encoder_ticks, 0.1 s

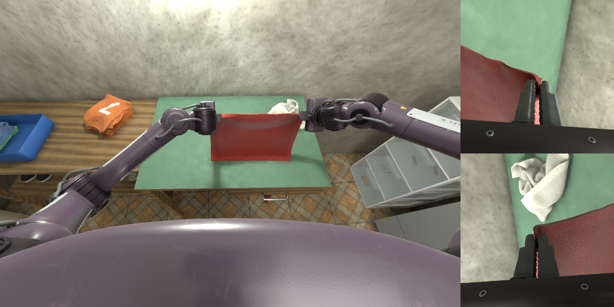R joints 78 68 -98 107 -32 -32 21, 596 -292 241, 69 2 -72, -72 -2 -69, 3. L joints 35 28 -49 103 -36 -73 0, 587 75 237, 69 1 -72, 72 2 69, 5. Torso joints 825. Base. Head 0 60. Camera 123 -2 759, 50 0 -87, 0 -100 0
2937,2825,931,3269,1688,1687,2284,3,2441,2369,1490,3223,1637,1218,2045,5,825,0,0,2048,2047,2731

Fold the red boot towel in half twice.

2934,2822,930,3264,1694,1687,2281,4,2445,2373,1484,3220,1644,1224,2045,6,825,0,0,2048,2048,2731
